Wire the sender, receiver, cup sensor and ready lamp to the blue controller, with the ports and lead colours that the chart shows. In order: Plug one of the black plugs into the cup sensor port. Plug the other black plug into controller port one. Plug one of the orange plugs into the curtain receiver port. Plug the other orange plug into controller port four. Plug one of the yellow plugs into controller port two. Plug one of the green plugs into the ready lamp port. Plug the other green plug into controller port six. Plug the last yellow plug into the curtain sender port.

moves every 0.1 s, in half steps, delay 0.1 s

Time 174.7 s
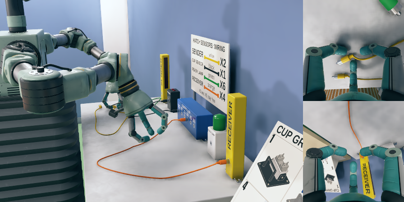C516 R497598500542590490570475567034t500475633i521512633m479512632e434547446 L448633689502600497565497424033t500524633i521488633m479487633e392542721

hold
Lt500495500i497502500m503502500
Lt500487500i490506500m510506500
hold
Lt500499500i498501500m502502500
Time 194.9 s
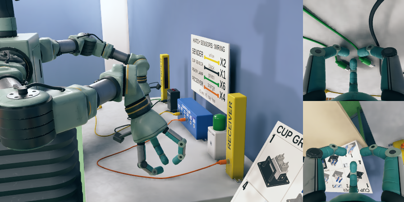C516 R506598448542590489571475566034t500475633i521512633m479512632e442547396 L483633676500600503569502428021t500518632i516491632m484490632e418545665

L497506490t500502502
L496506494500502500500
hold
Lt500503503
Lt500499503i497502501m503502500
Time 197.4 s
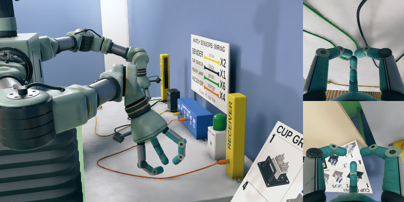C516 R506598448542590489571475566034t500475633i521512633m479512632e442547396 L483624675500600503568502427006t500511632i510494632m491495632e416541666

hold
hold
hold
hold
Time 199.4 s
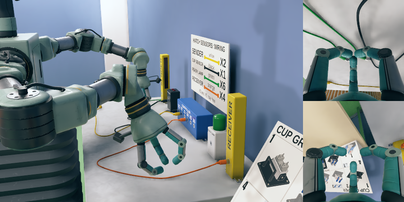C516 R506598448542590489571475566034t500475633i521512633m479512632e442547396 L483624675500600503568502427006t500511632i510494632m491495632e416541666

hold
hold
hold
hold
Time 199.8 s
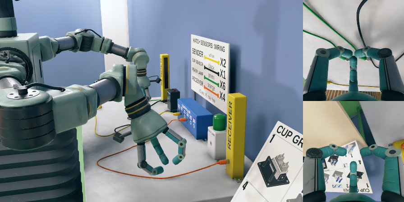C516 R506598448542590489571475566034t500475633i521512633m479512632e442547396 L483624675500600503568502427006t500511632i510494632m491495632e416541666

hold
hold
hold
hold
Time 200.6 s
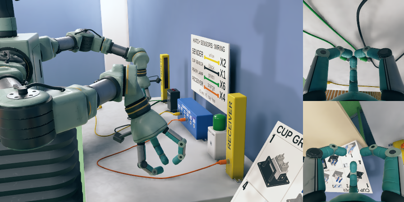C516 R506598448542590489571475566034t500475633i521512633m479512632e442547396 L483624675500600503568502427006t500511632i510494632m491495632e416541666

hold
hold
hold
hold
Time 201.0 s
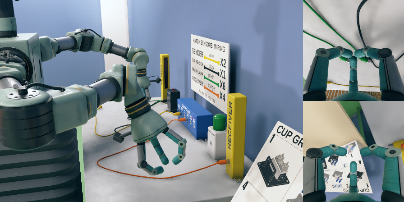C516 R506598448542590489571475566034t500475633i521512633m479512632e442547396 L483624675500600503568502427006t500511632i510494632m491495632e416541666

hold
hold
hold
hold
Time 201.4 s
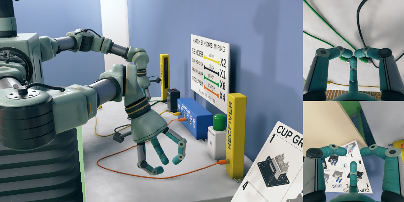C516 R506598448542590489571475566034t500475633i521512633m479512632e442547396 L483624675500600503568502427006t500511632i510494632m491495632e416541666

hold
hold
hold
hold
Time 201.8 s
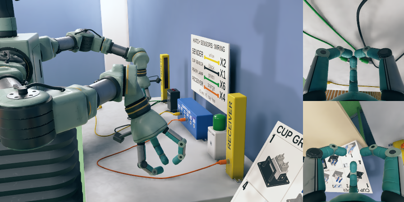C516 R506598448542590489571475566034t500475633i521512633m479512632e442547396 L483624675500600503568502427006t500511632i510494632m491495632e416541666

hold
hold
hold
hold
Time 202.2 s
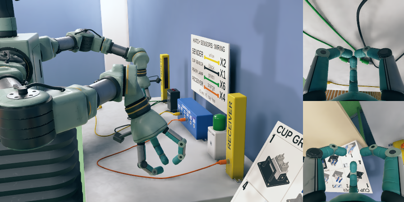C516 R506598448542590489571475566034t500475633i521512633m479512632e442547396 L483624675500600503568502427006t500511632i510494632m491495632e416541666

hold
hold
hold
hold
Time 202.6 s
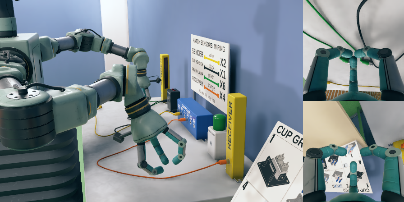C516 R506598448542590489571475566034t500475633i521512633m479512632e442547396 L483624675500600503568502427006t500511632i510494632m491495632e416541666

hold
hold
hold
hold
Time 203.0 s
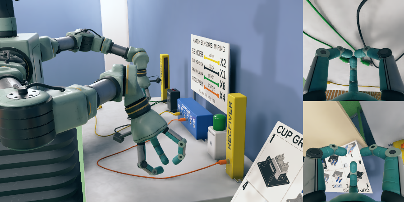C516 R506598448542590489571475566034t500475633i521512633m479512632e442547396 L483624675500600503568502427006t500511632i510494632m491495632e416541666

hold
hold
hold
hold
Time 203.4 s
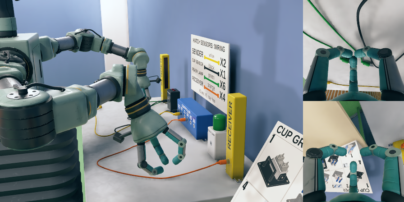C516 R506598448542590489571475566034t500475633i521512633m479512632e442547396 L483624675500600503568502427006t500511632i510494632m491495632e416541666

hold
hold
hold
hold
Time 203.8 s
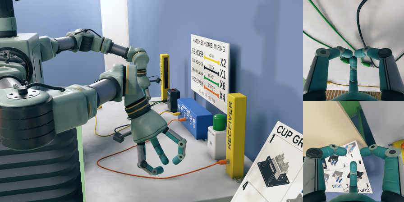C516 R506598448542590489571475566034t500475633i521512633m479512632e442547396 L483624675500600503568502427006t500511632i510494632m491495632e416541666

hold
hold
hold
hold
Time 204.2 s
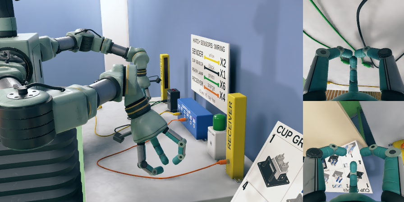C516 R506598448542590489571475566034t500475633i521512633m479512632e442547396 L483624675500600503568502427006t500511632i510494632m491495632e416541666

hold
hold
hold
hold
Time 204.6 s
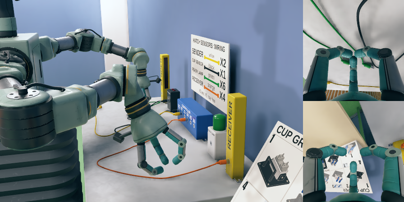C516 R506598448542590489571475566034t500475633i521512633m479512632e442547396 L483624675500600503568502427006t500511632i510494632m491495632e416541666

hold
hold
hold
hold
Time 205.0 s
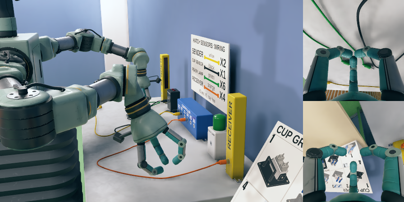C516 R506598448542590489571475566034t500475633i521512633m479512632e442547396 L483624675500600503568502427006t500511632i510494632m491495632e416541666

hold
hold
hold
hold
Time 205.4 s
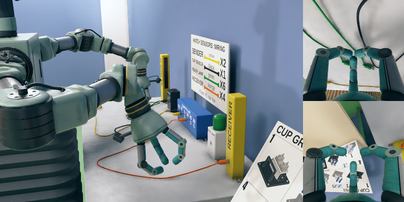C516 R506598448542590489571475566034t500475633i521512633m479512632e442547396 L483624675500600503568502427006t500511632i510494632m491495632e416541666

hold
hold
hold
hold
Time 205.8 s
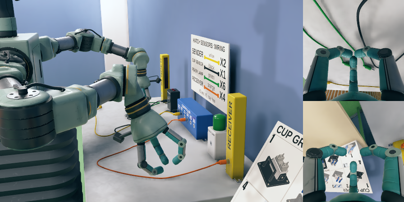C516 R506598448542590489571475566034t500475633i521512633m479512632e442547396 L483624675500600503568502427006t500511632i510494632m491495632e416541666

hold
hold
hold
hold
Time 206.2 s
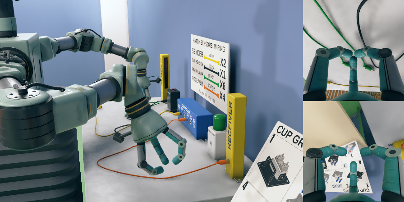C516 R506598448542590489571475566034t500475633i521512633m479512632e442547396 L483624675500600503568502427006t500511632i510494632m491495632e416541666

hold
hold
hold
hold
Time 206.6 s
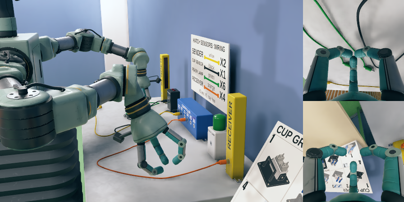C516 R506598448542590489571475566034t500475633i521512633m479512632e442547396 L483624675500600503568502427006t500511632i510494632m491495632e416541666

hold
hold
hold
hold
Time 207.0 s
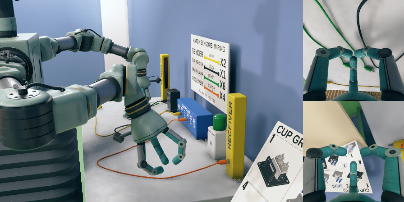C516 R506598448542590489571475566034t500475633i521512633m479512632e442547396 L483624675500600503568502427006t500511632i510494632m491495632e416541666

hold
hold
hold
hold
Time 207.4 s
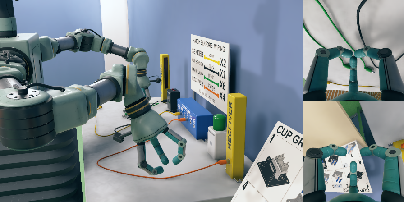C516 R506598448542590489571475566034t500475633i521512633m479512632e442547396 L483624675500600503568502427006t500511632i510494632m491495632e416541666

hold
hold
hold
hold
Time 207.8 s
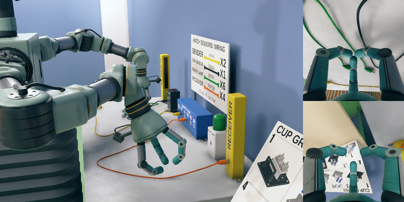C516 R506598448542590489571475566034t500475633i521512633m479512632e442547396 L483624675500600503568502427006t500511632i510494632m491495632e416541666

hold
hold
hold
hold
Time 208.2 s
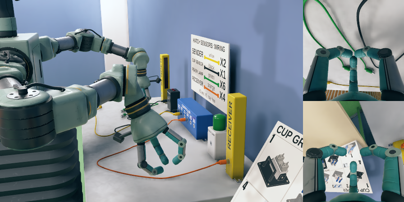C516 R506598448542590489571475566034t500475633i521512633m479512632e442547396 L483624675500600503568502427006t500511632i510494632m491495632e416541666

hold
hold
hold
hold
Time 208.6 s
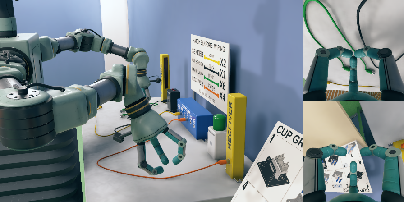C516 R506598448542590489571475566034t500475633i521512633m479512632e442547396 L483624675500600503568502427006t500511632i510494632m491495632e416541666

hold
hold
hold
hold
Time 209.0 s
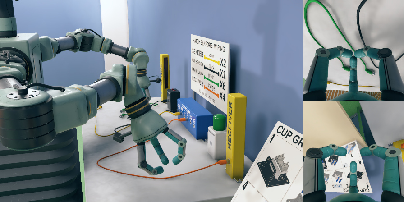C516 R506598448542590489571475566034t500475633i521512633m479512632e442547396 L483624675500600503568502427006t500511632i510494632m491495632e416541666

hold
hold
hold
hold
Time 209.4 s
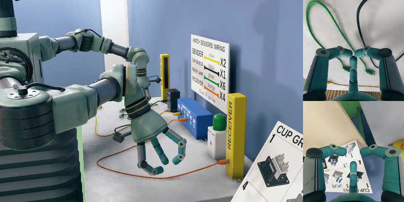C516 R506598448542590489571475566034t500475633i521512633m479512632e442547396 L483624675500600503568502427006t500511632i510494632m491495632e416541666

hold
hold
hold
hold
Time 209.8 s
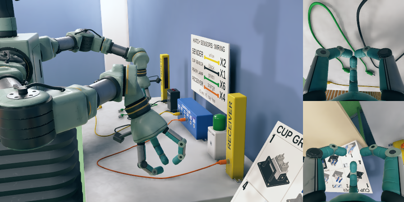C516 R506598448542590489571475566034t500475633i521512633m479512632e442547396 L483624675500600503568502427006t500511632i510494632m491495632e416541666

hold
hold
hold
hold
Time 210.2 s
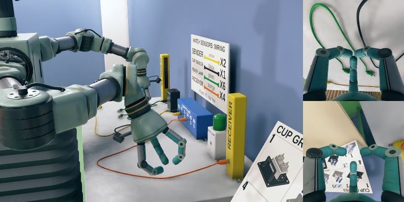C516 R506598448542590489571475566034t500475633i521512633m479512632e442547396 L483624675500600503568502427006t500511632i510494632m491495632e416541666

hold
hold
hold
hold
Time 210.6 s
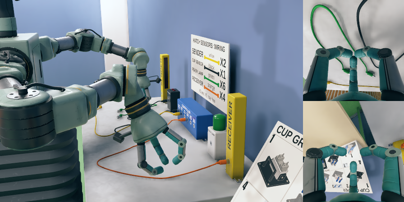C516 R506598448542590489571475566034t500475633i521512633m479512632e442547396 L483624675500600503568502427006t500511632i510494632m491495632e416541666

hold
hold
hold
hold
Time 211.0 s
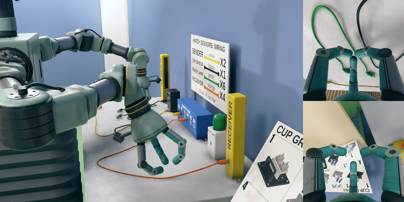C516 R506598448542590489571475566034t500475633i521512633m479512632e442547396 L483624675500600503568502427006t500511632i510494632m491495632e416541666

hold
hold
hold
hold
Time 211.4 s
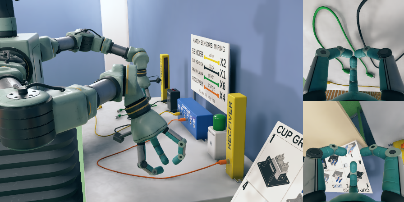C516 R506598448542590489571475566034t500475633i521512633m479512632e442547396 L483624675500600503568502427006t500511632i510494632m491495632e416541666

hold
hold
hold
hold
